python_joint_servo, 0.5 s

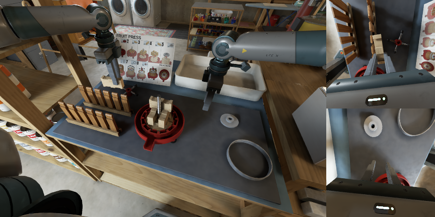R joints 104 19 -104 94 -78 79 -16, 612 -34 151, 1 1 -100, -100 2 -1, 40. L joints 115 56 -113 99 102 -86 -45, 602 394 200, 1 1 -100, 99 10 2, 25. Torso joints 657. Base. Head 17 46. Camera 133 25 583, 66 20 -72, 29 -96 0
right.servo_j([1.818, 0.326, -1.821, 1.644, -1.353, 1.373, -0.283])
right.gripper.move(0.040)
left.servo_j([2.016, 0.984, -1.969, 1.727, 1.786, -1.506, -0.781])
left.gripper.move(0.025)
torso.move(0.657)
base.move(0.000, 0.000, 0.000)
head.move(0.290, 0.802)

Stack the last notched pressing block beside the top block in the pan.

right.servo_j([1.715, 0.501, -1.899, 1.576, -1.451, 1.308, -0.519])
right.gripper.move(0.059)
left.servo_j([2.092, 0.898, -1.913, 2.056, 1.876, -1.491, -0.445])
left.gripper.move(0.001)
